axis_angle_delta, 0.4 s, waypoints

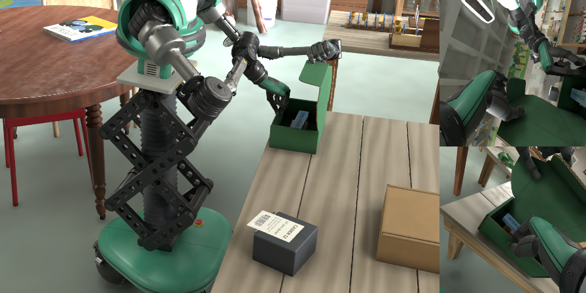R 389 29 865, 10 2 -99, 97 20 10, 0, tips 16 43 123, 16 54 125, 6 45 63, -10 43 56, -22 42 51. L 503 92 1010, 26 -92 -29, 62 39 -67, 35, tips 19 -15 124, 13 -87 125, 6 -43 72, -10 -41 64, -22 -39 58. Base. Camera 669 -1776 1710, -23 85 -48, 96 27 3

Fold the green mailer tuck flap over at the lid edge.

right position: 0.0 0.0 -0.5; rotation: -0.35 0.89 0.29 0.5; thumb: 0.5 3.9 -2.4; index: 0.9 -3.9 -2.8; middle: 0.0 0.0 0.0; ring: 0.0 0.0 0.0; little: 0.1 0.0 0.0
left position: 0.1 0.0 -0.6; rotation: 0.56 -0.82 -0.14 3.9; gripper: 2.4; thumb: -0.5 -0.4 0.0; index: 0.2 1.4 0.1; middle: 0.0 0.0 -0.1; ring: 0.0 0.0 -0.1; little: 0.0 0.0 0.0
base: 0.0 0.0 0.0
